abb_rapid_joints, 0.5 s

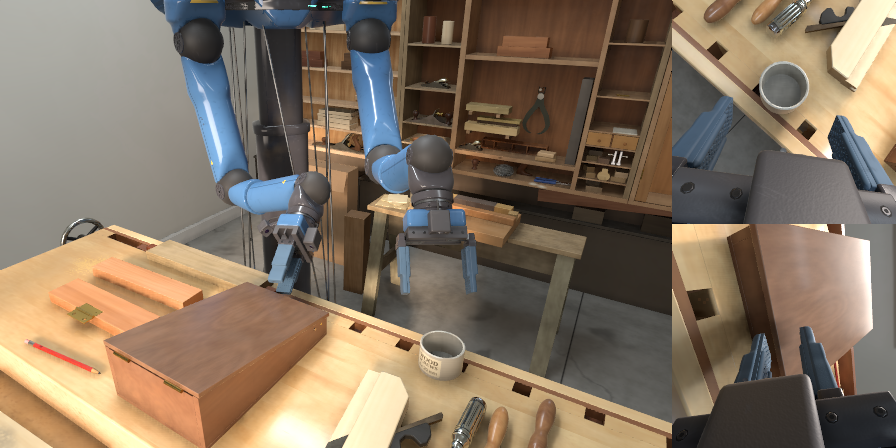R joints -29 12 99 -50 -75 -27, 619 -101 58, 77 -41 -49, 35 -36 86, 31. L joints -6 38 79 4 -77 -6, 769 132 109, 63 -14 -76, -21 -98 0, 94. Torso joints 670. Camera 1354 -178 512, -88 21 -42, 23 97 1
T_ROB_R: MoveAbsJ [-29.4,12.0,99.2,-50.0,-74.9,-26.9], vmax, fine, tool0;
T_ROB_R: g_MoveTo 30.6;
T_ROB_L: MoveAbsJ [-5.6,37.7,79.1,4.4,-76.8,-6.1], vmax, fine, tool0;
T_ROB_L: g_MoveTo 94.0;
Set_torso [669.8];

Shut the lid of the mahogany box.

T_ROB_R: MoveAbsJ [-32.8,14.4,107.0,-50.4,-83.8,-32.8], vmax, fine, tool0;
T_ROB_R: g_MoveTo 63.0;
